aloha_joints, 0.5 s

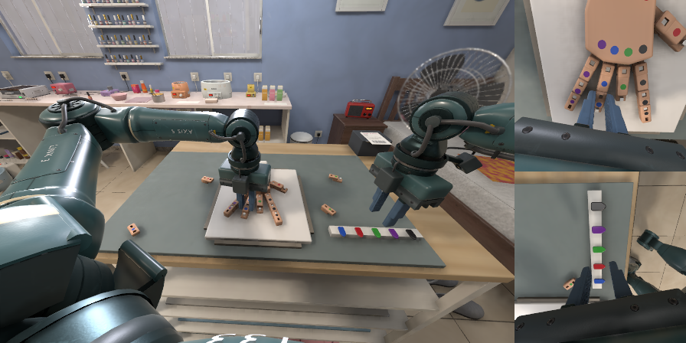R joints 109 20 -100 90 -72 87 116, 465 -47 98, 0 1 -100, -75 -66 0, 30. L joints 106 62 -101 124 -82 89 79, 373 242 51, 1 0 -100, 30 -95 0, 16. Torso joints 266. Base. Head 31 35. Camera 104 46 391, 70 43 -58, 52 -85 0
[1.856, 1.082, -1.765, 2.157, -1.436, 1.546, 1.370, 0.15, 1.904, 0.355, -1.746, 1.566, -1.253, 1.512, 2.025, 0.28, 0.266, 0.000, 0.000, 0.000, 0.549, 0.616]

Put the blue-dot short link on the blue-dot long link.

[1.824, 1.083, -1.777, 2.148, -1.458, 1.520, 1.360, 0.00, 1.902, 0.350, -1.747, 1.557, -1.252, 1.513, 2.020, 0.28, 0.266, 0.000, 0.000, 0.000, 0.549, 0.616]
